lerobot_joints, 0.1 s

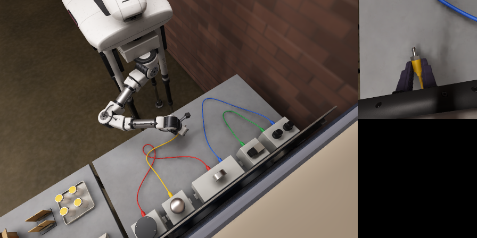R joints 75 77 -84 127 99 -91 -54, 591 -8 38, -10 33 -94, 96 28 0, 17. Torso joints 622. Base. Camera 1042 -269 1177, -40 22 -89, 55 83 -5
{"j1.pos": 75.4, "j2.pos": 76.5, "j3.pos": -84.0, "j4.pos": 127.4, "j5.pos": 99.5, "j6.pos": -91.2, "j7.pos": -54.0, "grip.pos": 15, "t1.pos": 621.9, "forward.pos": 0.0, "left.pos": 0.0, "turn_left.pos": 0.0}

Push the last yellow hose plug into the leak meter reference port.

{"j1.pos": 75.2, "j2.pos": 80.3, "j3.pos": -78.6, "j4.pos": 125.8, "j5.pos": 104.4, "j6.pos": -91.9, "j7.pos": -49.2, "grip.pos": 0, "t1.pos": 619.5, "forward.pos": 0.2, "left.pos": 0.0, "turn_left.pos": 0.0}
